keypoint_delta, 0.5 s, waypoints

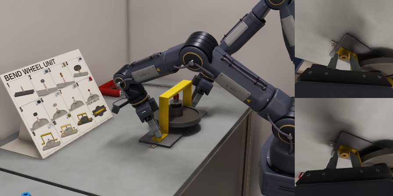R 175 626 1724, -47 88 -2, 4 0 -100, 39. L 31 626 1452, 46 89 3, -5 0 100, 38. Base. Camera 1527, 0 33 94, 100 1 0

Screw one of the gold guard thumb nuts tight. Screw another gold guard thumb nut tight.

R463500553518499362622498436 L537500449379500563481499635
